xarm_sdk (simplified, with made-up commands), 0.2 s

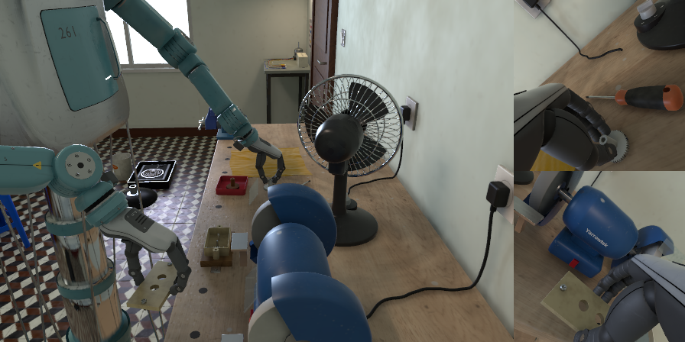R 355 -297 136, 0 0 -100, 100 -5 0, 49, tips 15 13 125, 21 76 125, 4 77 125. L 450 334 34, 0 0 -100, -92 -38 0, 13, tips 15 -33 124, 21 -60 125, 4 -62 125. Base. Camera 616 -815 577, -16 90 -41, 99 17 -2
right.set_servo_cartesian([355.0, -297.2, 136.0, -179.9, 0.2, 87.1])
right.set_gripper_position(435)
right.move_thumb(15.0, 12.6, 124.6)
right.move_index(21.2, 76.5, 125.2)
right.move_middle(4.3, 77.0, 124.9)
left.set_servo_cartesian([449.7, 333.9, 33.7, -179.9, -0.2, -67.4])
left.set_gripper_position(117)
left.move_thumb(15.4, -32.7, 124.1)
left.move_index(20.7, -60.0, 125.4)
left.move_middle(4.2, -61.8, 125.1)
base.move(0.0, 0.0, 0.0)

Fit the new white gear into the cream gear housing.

right.set_servo_cartesian([355.0, -297.3, 136.4, -179.9, 0.2, 87.1])
right.set_gripper_position(306)
right.move_thumb(15.7, 31.5, 122.4)
right.move_index(20.4, 64.6, 123.4)
right.move_middle(4.5, 70.5, 123.5)
left.set_gripper_position(51)
left.move_thumb(15.4, -35.8, 124.2)
left.move_index(20.7, -55.0, 125.4)
left.move_middle(4.2, -56.8, 125.1)
base.move(0.0, 0.1, 0.0)
